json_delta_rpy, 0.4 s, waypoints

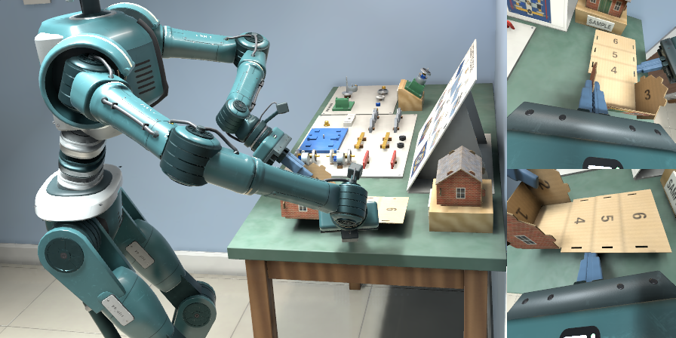R 527 -215 821, 5 79 -61, 100 -6 1, 0. L 457 -56 886, 73 -22 -65, -27 -96 2, 2. Base. Camera 410 -1577 1476, -4 94 -35, 100 1 -10

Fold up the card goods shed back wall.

{"right": {"position": {"x": -9.0, "y": 9.3, "z": 20.0}, "rotation": {"roll": -0.2, "pitch": -0.1, "yaw": -0.1}}, "left": {"position": {"x": -0.1, "y": 0.2, "z": -17.5}, "rotation": {"roll": 0.0, "pitch": 0.1, "yaw": 0.0}, "grip": 0.00}}
